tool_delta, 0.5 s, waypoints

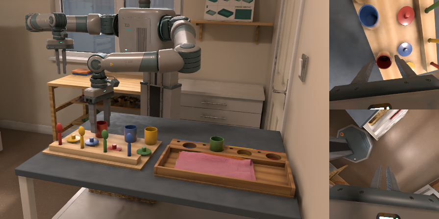R -529 317 1600, 0 100 -1, -89 0 -46, 16. L -246 453 1170, 0 100 0, -44 0 -90, 74. Base. Camera 505, 1 30 95, 100 -3 0

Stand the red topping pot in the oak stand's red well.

R500500500 L503501500 B500500500
